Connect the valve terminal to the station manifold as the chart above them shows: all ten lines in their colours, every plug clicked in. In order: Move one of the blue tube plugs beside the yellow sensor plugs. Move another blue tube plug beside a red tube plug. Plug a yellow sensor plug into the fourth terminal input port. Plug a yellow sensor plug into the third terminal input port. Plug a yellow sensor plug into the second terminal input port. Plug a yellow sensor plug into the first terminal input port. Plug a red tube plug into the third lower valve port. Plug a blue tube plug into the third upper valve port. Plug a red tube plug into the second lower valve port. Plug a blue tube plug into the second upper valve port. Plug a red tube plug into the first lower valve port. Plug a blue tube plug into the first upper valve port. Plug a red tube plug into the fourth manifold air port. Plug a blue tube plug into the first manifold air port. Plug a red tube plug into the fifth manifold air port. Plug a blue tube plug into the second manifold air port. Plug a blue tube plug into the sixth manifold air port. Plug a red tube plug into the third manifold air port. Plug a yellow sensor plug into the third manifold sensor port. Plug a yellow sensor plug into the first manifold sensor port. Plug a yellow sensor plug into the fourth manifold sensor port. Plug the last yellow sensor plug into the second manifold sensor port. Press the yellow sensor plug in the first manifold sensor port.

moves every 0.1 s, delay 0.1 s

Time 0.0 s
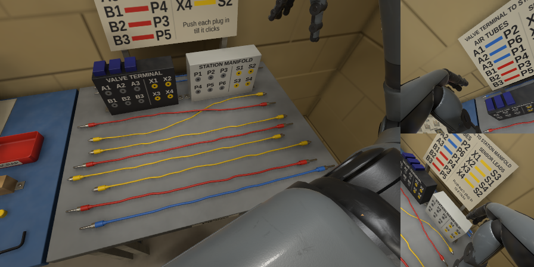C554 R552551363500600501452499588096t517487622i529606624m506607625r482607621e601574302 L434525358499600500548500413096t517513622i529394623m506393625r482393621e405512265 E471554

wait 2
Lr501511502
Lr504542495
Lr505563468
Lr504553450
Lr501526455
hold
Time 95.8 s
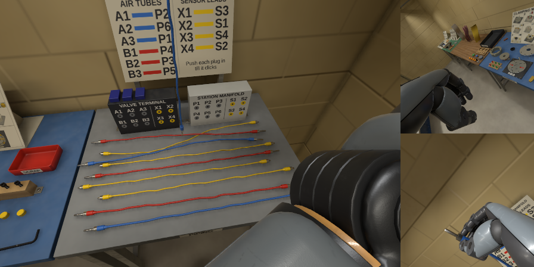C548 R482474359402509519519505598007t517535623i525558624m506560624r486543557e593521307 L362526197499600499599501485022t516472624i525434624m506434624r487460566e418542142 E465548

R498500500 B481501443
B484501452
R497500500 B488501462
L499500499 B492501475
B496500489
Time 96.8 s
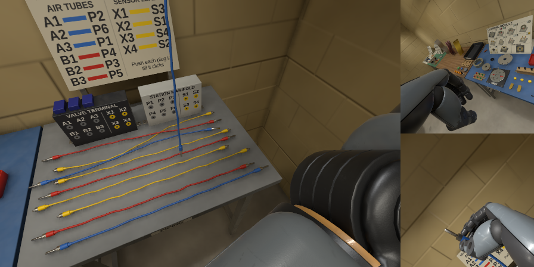C548 R482474359402509518518505598007t517535623i525559624m506560624r486543557e594521307 L362526196500600499599500485022t516472624i525434624m506434624r487460566e419543141 E465548

hold
hold
hold
hold
hold
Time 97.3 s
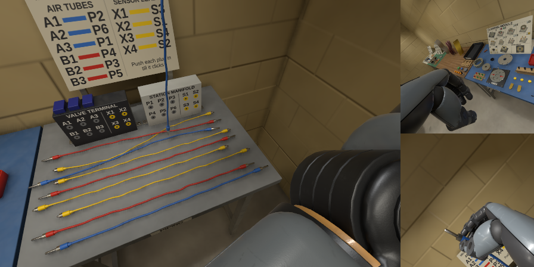C548 R482474359402509518518505598007t517535623i525558624m506560624r486543557e594521307 L362526196499600500599500485022t516472624i525434624m506434624r487460566e418543141 E465548

hold
hold
hold
hold
hold
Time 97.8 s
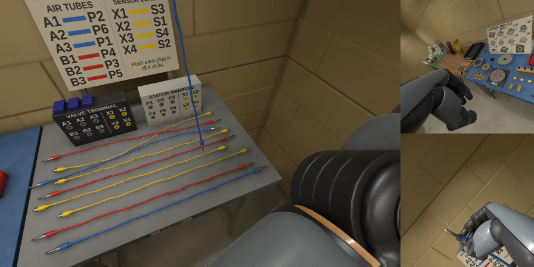C548 R482474359402509518518505598007t517535623i525558624m506560624r486543557e594521307 L362526196499600500599500485022t516472624i525434624m506434624r487460566e418543142 E465548

hold
hold
hold
hold
hold
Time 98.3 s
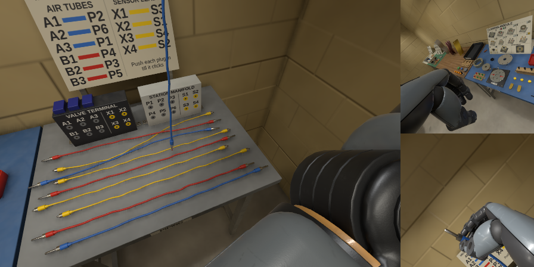C548 R482474359402509518518505598007t517535623i525558624m506560624r486543557e594521307 L362526196499600500599500485022t516472624i525434624m506434624r487460566e418543142 E465548

hold
hold
hold
hold
R503500499500499500500
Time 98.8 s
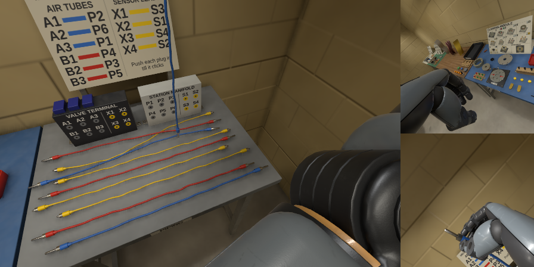C548 R482474359402509518518505598007t517535623i525558624m506560624r486543557e594521307 L362526196499600500599500485022t516472624i525434624m506434624r487460566e418543142 E465548

R506500499500498500500
R509501498500497500500
R512501498500496500500
R515502497500494500500
R517503497500493501500
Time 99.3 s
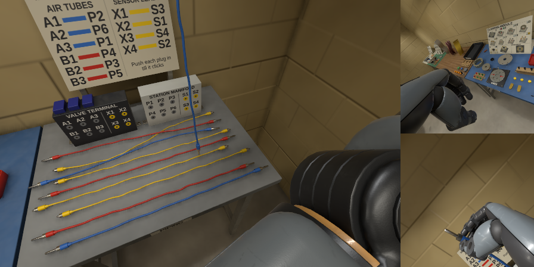C548 R487475357401509511512505599007t517535623i525558624m506560624r486543557e597524303 L362526196499600500599500485022t516472624i525434624m506434624r487460566e418543142 E465548

R520503496500492501500
R523503495500491501500
R526503495500490501500t502521492i499488495
R529504496500490500500t503524490i499486494m500487493
R531504497500490500500t503527489i499485494m500486493
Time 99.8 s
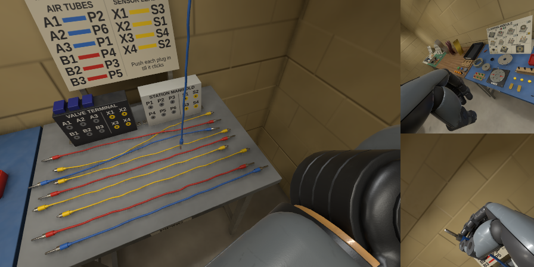C548 R498476355400507497497506600007t516535623i525558624m506560624r486543557e602530296 L362526196500600500599500485022t516472624i525434624m506434624r487460566e418543142 E465548

R532505498500490501500t504529487i499484493m500485492
R535506499500489501500
R537507499500489500500e505521494
R537507500501490500500
R536507501500491500500
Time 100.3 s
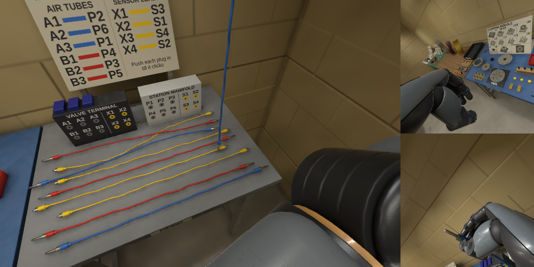C548 R518480353403506476477505597006t516536623i524558624m506560624r486543557e606542290 L362526196499600500599500485022t516472624i525434624m506434624r487460566e418543142 E465548

R534506502500492500500
R532505501500492500500
R528505502500493500500
R525505503500495500500t504526489i499486494m500487493
R522505504500497500500t503524490i499487494m500487494r500500499
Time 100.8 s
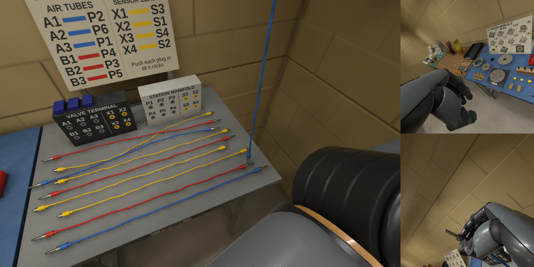C548 R535482353407505464464505593006t516536623i524558624m506560624r486543557e607545289 L362526196499600500599500485022t516472624i525434624m506434624r487460566e418543142 E465548

R520504504500497500500t503520493i499489496m500490496
R517504505
R514503505
R512503505m500489495
R509502504
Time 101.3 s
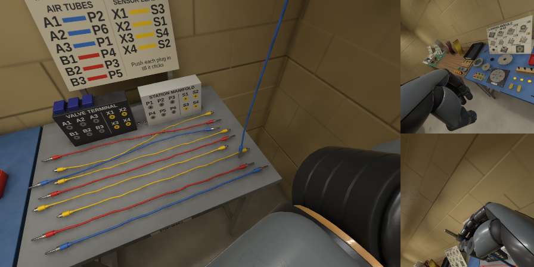C548 R544484356408505462462505592007t516535624i524558624m506560624r486543556e607545289 L362526196499600500599500485022t516472624i525434624m506434624r487460566e418543141 E465548

R507501503
R505501502
hold
hold
hold
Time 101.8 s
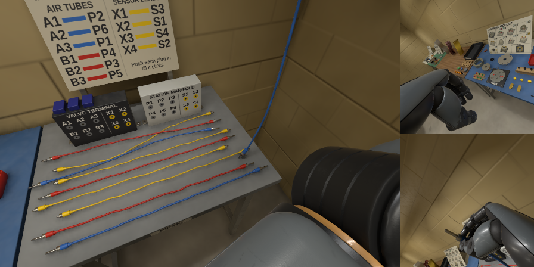C548 R546485357408505462462505592007t517535624i524558624m506560624r486543556e607545289 L362526196499600500599500485022t516472624i525434624m506434624r487460566e418543142 E465548

R500500500
hold
R499500500
R497501499e499504501
R493503497
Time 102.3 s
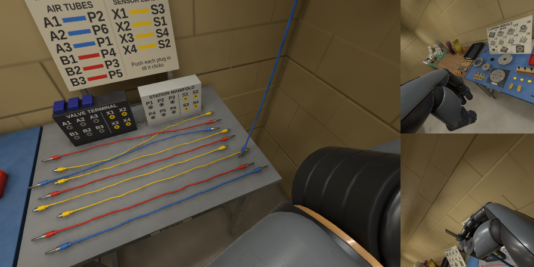C548 R546485357408505462462505592007t517535624i524558624m506560624r486543556e606545289 L362526196499600500599501485022t516472624i525434624m506434624r487460566e418543142 E465548

R489504495
R485506493
R480508491
R475510490500500499500
R471511488501500498500
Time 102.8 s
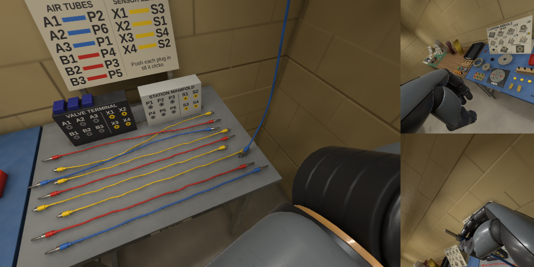C548 R537489353408506462462505592007t517535624i524558624m506560624r486543556e607548287 L362526196499600499599501485022t516472624i525434624m506434624r487460566e418542142 E465548

R468512487501500498500
R465513486501500497500e500505498
R462514485501499497500
R460515483502498497500
R458518483502497497500t503522491i499488495r500500501
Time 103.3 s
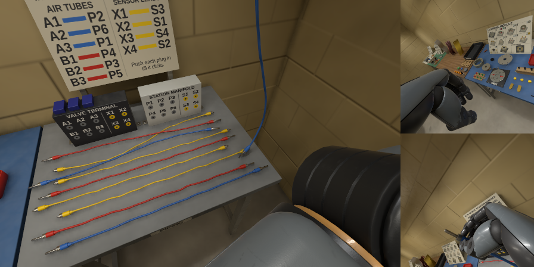C548 R517497345409511460461505592007t517535624i524558624m506560624r486543556e607551285 L362526196499600499599501485022t516472624i525434624m506434624r487460566e418543142 E465548

R456519483502496496500t503521492
R455519482502496496500i499489495m500490495
R455520482501496496500i499489496
R456521482501496496500t503523491i499488495m500488494e496491513
R457523482502496496500t504526489i499486495m500487494
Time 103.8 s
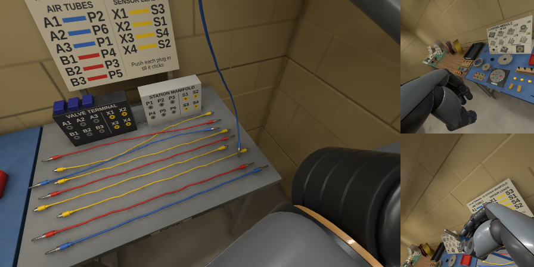C548 R494508335413519454454506589007t517535623i524558624m506560624r486543557e607546289 L362527196499600500599501485022t516472624i525434624m506434624r487460566e418543142 E465548

R458524482503497497500t504529487i499484493m500486493
R459527482502497496500
R461529481502497496500
R462530481503498496500
R462531481503498496500
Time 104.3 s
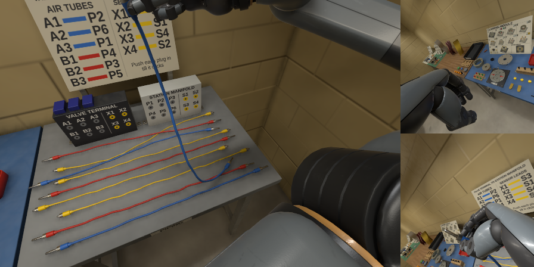C548 R472523325418527450449505586006t516536623i524558624m506560624r486543557e603537297 L362527196499600500599501485022t516472624i525434624m506434624r487460566e419543141 E465548

R463532481502499496500
R464533481502499497500
R465534480502500497500
R469532482502500497500
R475525486
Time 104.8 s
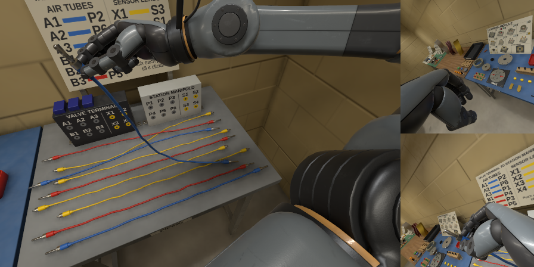C548 R453541314421534449448505585006t516536623i524558624m506560624r486543557e592524311 L362527196499600500599501485022t516472624i525434624m506434624r487460566e419543141 E465548

R480520488501500499500
R482519488501500498500
R482520489501500497500
R481520490501501497500
R480520490501501498500
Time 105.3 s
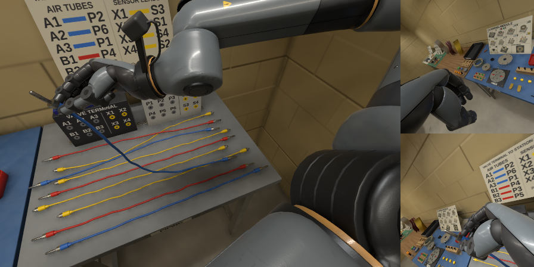C548 R443553308422537449447505585006t516536623i524558624m506560624r486543557e578514320 L362527196499600500599501485022t516472624i525434624m506434624r487460566e418543142 E465548

R478524488502502498500
R473531485502502496500
R470536483503503495500
R469539482504505493500
R470540481504506492500
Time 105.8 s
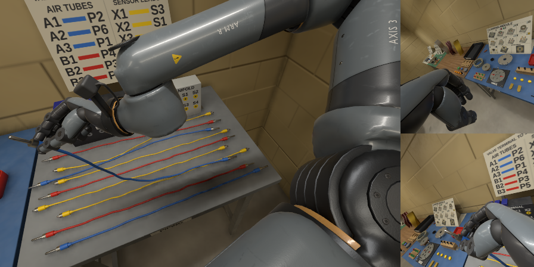C548 R429570300424545454451505587006t516536623i524558624m506560624r486543557e553517333 L362527196499600499599501485022t516472624i525434624m506434624r487460566e418543141 E465548

R471540481505506492500
R472541482505505491500e435512504
R473542483505506491500e435512497
R473543483505506490500
R473543483505505489500
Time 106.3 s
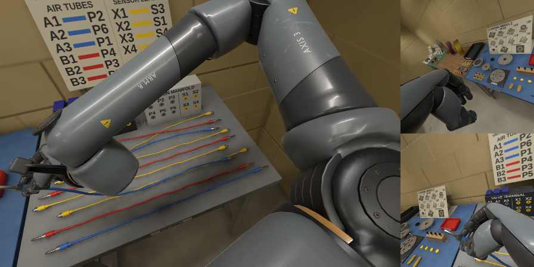C548 R414592291428560466460505592006t516536623i524558624m506560624r486543557e518523335 L362526196499600499599501485022t516472624i525434624m506434624r487460566e418543142 E465548

R474543484506504488500
R475543486506504487500
R476543487507503486500
R477543489507501485500
R478543490507500484500
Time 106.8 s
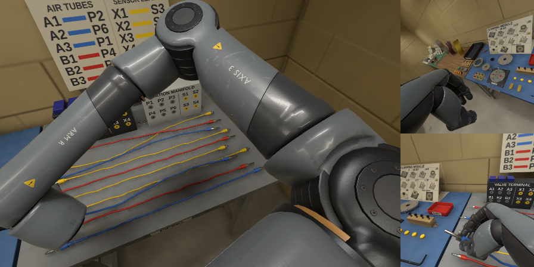C548 R400616284444580477466503594006t516536623i524558624m506560624r486543557e492534324 L362526196499600499599501485022t516472624i525434624m506434624r487460566e418543142 E465548

R479543492507500483500
R482542493507500483500
R484539494507500483500
R489530495506500486500
R495515498
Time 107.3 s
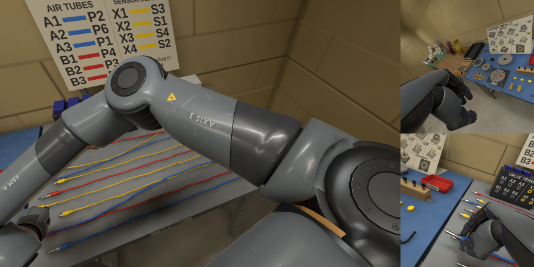C548 R392638281471595488466502594006t516536623i524558624m506560624r486543557e476547308 L362526196499600499599500485022t516472624i525434624m506434624r487460566e419542142 E465548

R499503500501500499500
Rt505527488i499486494
Rt504520493i499490496m500490495r500500499
hold
hold
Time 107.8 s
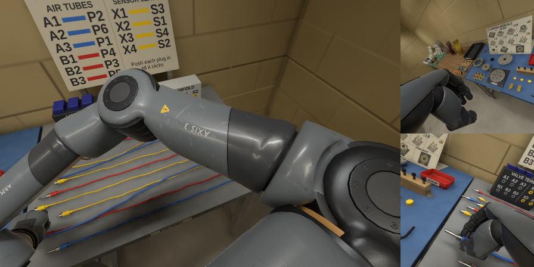C548 R391639281472595488466502594007t517535624i524558624m506559624r486543556e476548307 L362526196499600499599501485022t516472624i525434624m506434624r487460566e418542142 E465548

R496512498503500494500t503521492e495516490
R493523497505500488500e492533481
R494523497505501488500t503522491i499488495m500490495e493535479
R496517498504501490500t503525489i499487494m500488494e496527482
R498511499503500493500t503524491i499488495m500489495e497518486
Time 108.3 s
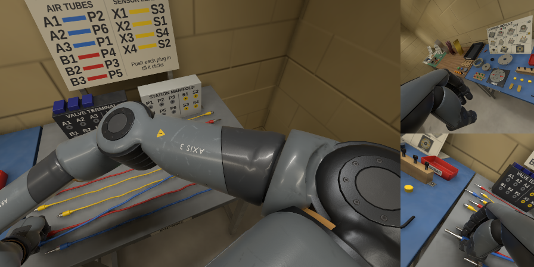C548 R389647280489599495467501594006t517535623i524558624m506559624r486543556e473561299 L362526196499600500599500485022t516472624i525434624m506434624r487460566e419543142 E465548

R499507499502500496500t503520493i499489496m500490496e500511491
Rt503522491m500490495
Rt503525490i499487495m500489495
Rt504529488i499486494m500487494
Rt504530486i499485493
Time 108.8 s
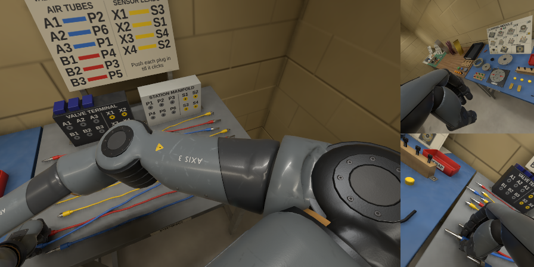C548 R389649279492600497467500594006t517535624i524558624m506559623r486543556e472564297 L362527196499600500599501485022t516472624i525434624m506434624r487460566e418543142 E465548

R500504501
Rt502516495i499492497m500493497
Rt500499500i500500501m500500499
Rt500499500i500501500m500501500e503506503
Rt500499500i500502500m500502500
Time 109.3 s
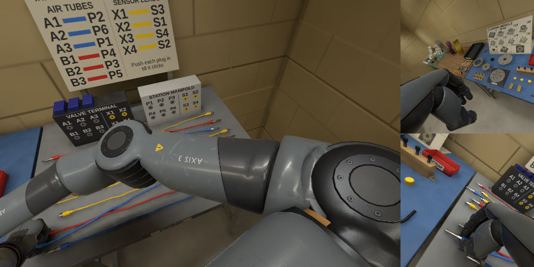C548 R389649280492600498467500594009t517533624i525559625m506559623r486543556e472564296 L362527196499600500599501485022t516472624i525434624m506434624r487460566e418543142 E465548

R500504501t500499500i500502500m500503501
Rt500498500i500503500m500504501
Rt500498499m500504501
Rm500505501
hold
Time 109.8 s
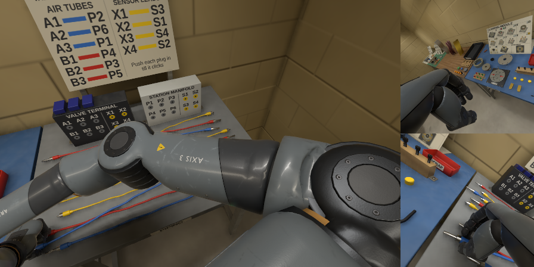C548 R389648280492600498467500594014t517530623i525562624m506561623r486543556e472565297 L362526196499600500599501485022t516472624i525434624m506434624r487460566e418543142 E465548

Rm500505501
Rm500505502
hold
R500502501m500505503
R500498501
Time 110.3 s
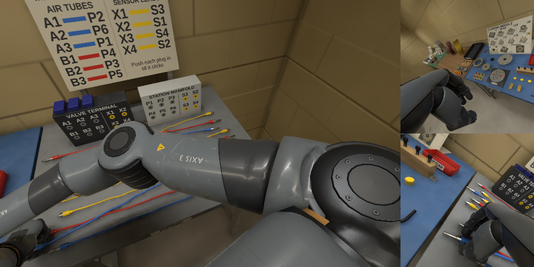C548 R389648279492600497467500594015t517530623i525562624m506563623r486543556e472565297 L362526196499600500599501485022t516472624i525434624m506434624r487460566e418543142 E465548

R503492503m500505502
R507484507499502501500m500503501
R516480511499505501500m500498500r500499503
R527479517500508501500i500501500m500496499r500498506
R535481522500511500500r500497507
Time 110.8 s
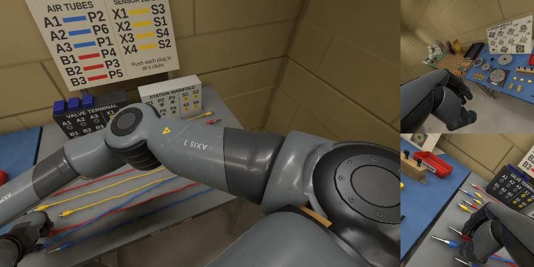C548 R396641284490600497473500596017t517530623i525562624m506565625r487542558e476559306 L362527196500600500599500485022t516472624i525434624m506434624r487460566e419543142 E465548

R539482526500512500500m500498500r500498507
R540483527499513501500i500501500
R541482527499513501500r500500503
R541482527500513500500e528490529
R541482527500513500500r500500501e530490528
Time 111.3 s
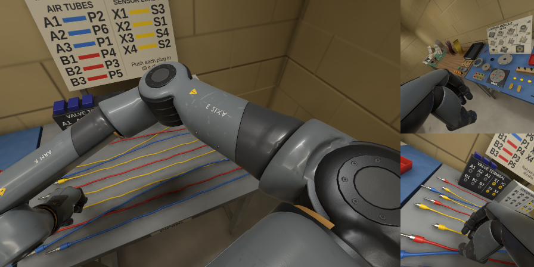C548 R417631298488599499496500600016t517530623i525563624m506563625r487540566e490551323 L362527196500600500599500485022t516472624i525434624m506434624r487460566e419543141 E465548

R541483527500513500500
R541483527500513500500
R541482528500513500500
R542482528500513500500
R540483526500512500500
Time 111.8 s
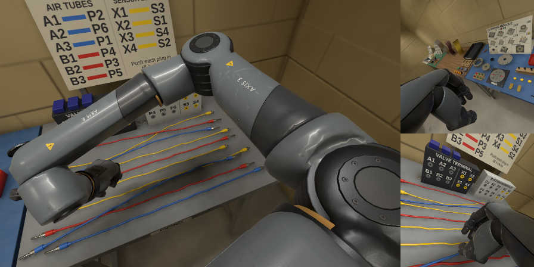C548 R439620313487599502519500598016t517530623i525564624m506563625r487540566e508543335 L362526196500600500599500485022t516472624i525434624m506434624r487460566e418542142 E465548

R538484525500512500500
R532486521500510500500
R523490515500507500500
R513495508500504500500
R505498503
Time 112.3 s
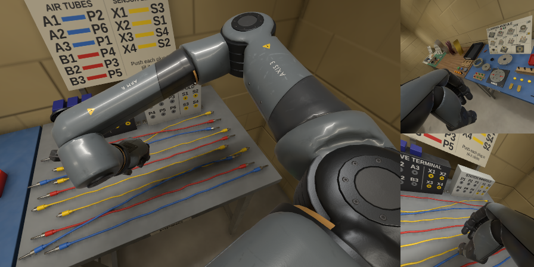C548 R453614322486599504534501594016t517530623i525564624m506563625r487540566e522539339 L362526196499600500599500485022t516472624i525434624m506434624r487460566e418542142 E465548

hold
hold
hold
B501500503
B504500512
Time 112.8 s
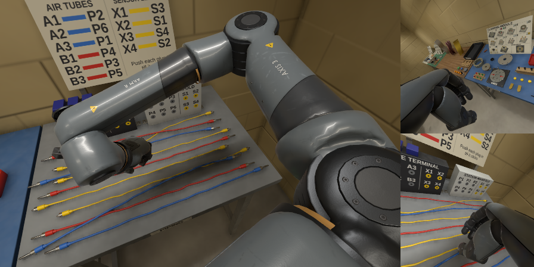C548 R454614322487599504534501594016t517530623i525564624m506563625r487540566e523538339 L362526196499600500599500485022t516472624i525434624m506434624r487460566e418542142 E465548

B508500525
B512500539
R497501500 L498501499 B516501551
B519501560
B522501567
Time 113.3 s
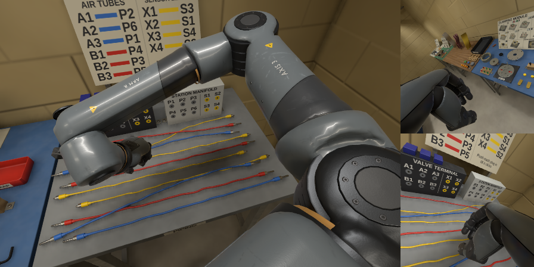C548 R453614322486599504534501594016t517530623i525564624m506563625r487540566e522539339 L362526196499600499599501485022t516472624i525434624m506434624r487460566e418542142 E465548

L500500499 B524502572
B525502577
R499500500 B525502578
B525502576
B524502574
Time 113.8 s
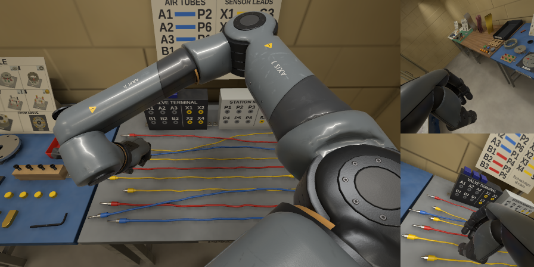C548 R453614322487599504534501594016t517530623i525564624m506563625r487540566e522539339 L363526196499600499599500485022t516472624i525434624m506434624r487460566e418542141 E465548

B523502568
B520501559
B517501549
R502499500 B513501539
L501499500 B509501528
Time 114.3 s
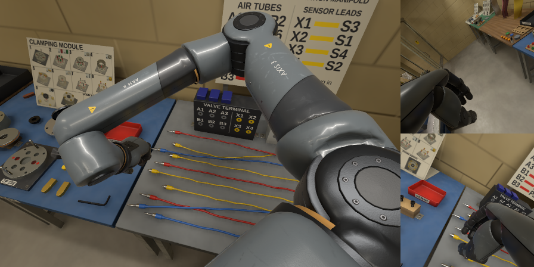C548 R453614322487599504534501594016t517530623i525564624m506563625r487540566e523539339 L363526196500600500599500485022t516472624i525434624m506434624r487460566e419542141 E465548

B505501514
R502500500 L501500501
hold
hold
L501499500
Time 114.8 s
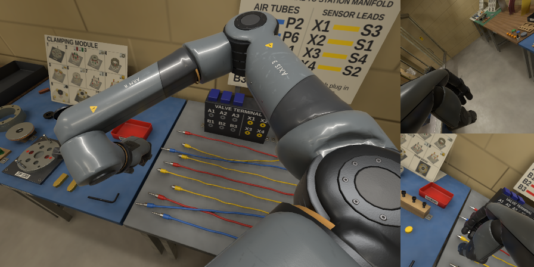C548 R454614322487599504534501594016t517530623i525564624m506563625r487540566e522538339 L362526196499600500599501485022t516472624i525434624m506434624r487460566e418542142 E465548

hold
hold
R503505504t500497501i500503501m500503500
R508511509500501500500
R515517518500502499500t500498500i500502500
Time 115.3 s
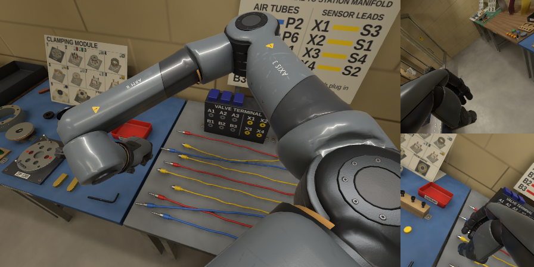C548 R455616324487599504535501594020t517528624i525566625m506565625r487540566e524539340 L362526196500600500599500485022t516472624i525434624m506434624r487460566e418542142 E465548

R521520527500503499500
R526520534499503499500
R530518538499503499500
R532516539500503499500
R532515539500503499500
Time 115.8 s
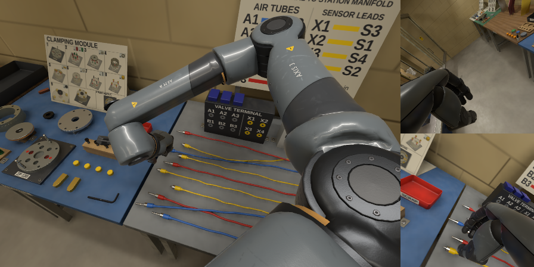C548 R469627342489599504540501592021t517528623i525566624m506566625r487540566e540541341 L362526196499600500599500485022t516472624i525434624m506434624r487460566e418542142 E465548

R531516539500504498500
R530518538500504498500
R527521534500503499500
R523523529500503499500
R516521519
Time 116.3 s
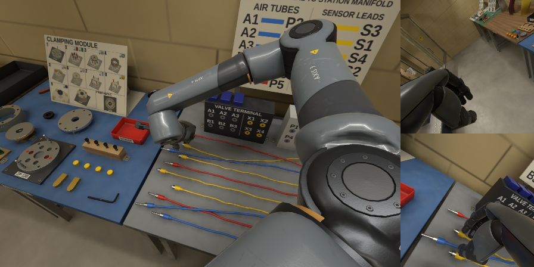C548 R484637360492600504546501589021t517528623i525566624m506566625r487540566e552543340 L362526196499600500599500485022t516472624i525434624m506434624r487460566e418542142 E465548

R509515511
R504507504500501500500
hold
hold
hold
R500502502
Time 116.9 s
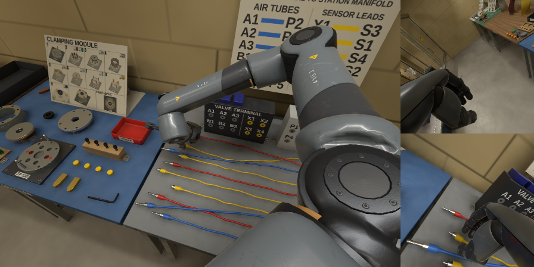C548 R486641363492600503547501588021t517528623i525566624m506566625r487540566e553545340 L362526196499600500599500485022t516472624i525434624m506434624r487460566e418542142 E465548

R500504505500499500500
R500506507
R500508508500499500500
R500509507
R499510505
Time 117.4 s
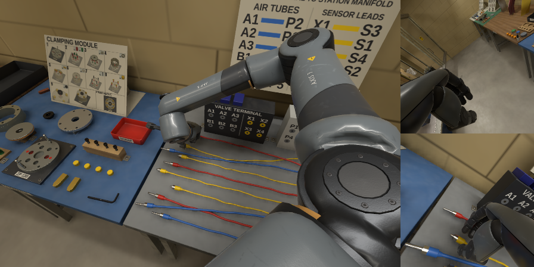C548 R486644366492600503546501589021t517528623i525566624m506566625r487540566e552547340 L362526196499600500599500485022t516472624i525434624m506434624r487460566e418542142 E465548

R500511502
R500510500
R500507500
R500505500
hold
